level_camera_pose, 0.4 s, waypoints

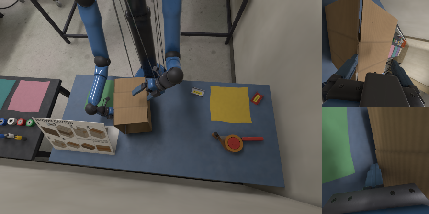R -333 1050 331, 67 74 5, 74 -67 5, 0. L -147 755 346, -78 61 -14, -61 -79 -4, 94. Base. Camera 1067, -6 94 34, 100 6 0
R417762333567574505574433505000 L463689336422561486439421496094 B500500500

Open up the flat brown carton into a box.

R417762333570571505571430505000 L461689336421560487440420495094
